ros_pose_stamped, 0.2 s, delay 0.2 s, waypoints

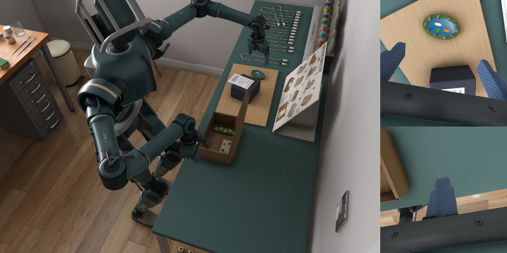R 411 -204 152, 18 0 -98, 1 -100 0, 0. L 499 512 153, 7 11 -99, 83 -56 -1, 108. Base. Camera 697 -909 1220, -26 61 -75, 94 34 -5
right_pose: {position: {x: 0.4113, y: -0.2039, z: 0.1523}, orientation: {x: 0.996, y: 0.003, z: 0.090, w: 0.001}}
right_gripper: {position: 0.0000}
left_pose: {position: {x: 0.4994, y: 0.5122, z: 0.1526}, orientation: {x: -0.881, y: -0.468, z: -0.058, w: 0.034}}
left_gripper: {position: 0.1078}
base: {forward: 0.0000, left: 0.0000, turn_left: 0.000}

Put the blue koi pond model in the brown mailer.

right_pose: {position: {x: 0.4115, y: -0.2038, z: 0.1522}, orientation: {x: 0.996, y: 0.003, z: 0.090, w: 0.001}}
right_gripper: {position: 0.0003}
left_pose: {position: {x: 0.5051, y: 0.5381, z: 0.0671}, orientation: {x: -0.866, y: -0.495, z: -0.062, w: 0.038}}
base: {forward: -0.0001, left: -0.0010, turn_left: 0.000}
